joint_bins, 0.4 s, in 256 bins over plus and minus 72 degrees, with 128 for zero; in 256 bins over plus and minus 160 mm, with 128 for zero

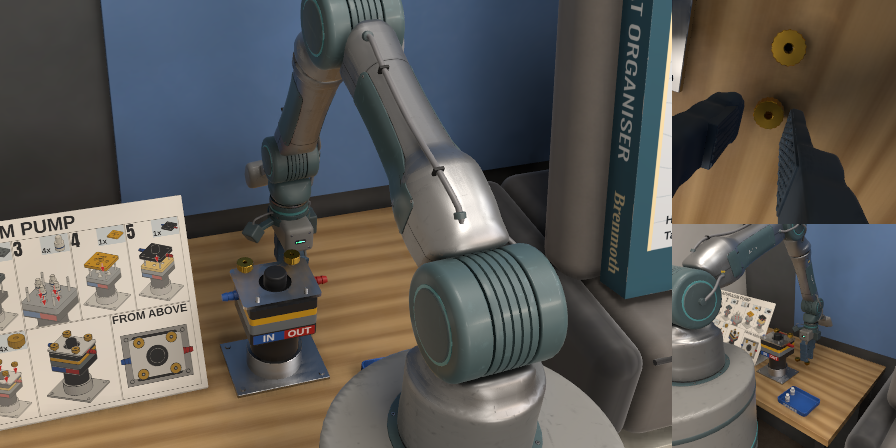R joints -7 63 90 0 27 91, 615 68 40, 0 0 -100, 99 10 0, 31. Torso joints 378. Base. Camera -619 366 1086, 77 -24 -59, -26 -96 5

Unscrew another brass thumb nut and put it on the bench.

128 108 136 128 139 108 89 128 128 128 128
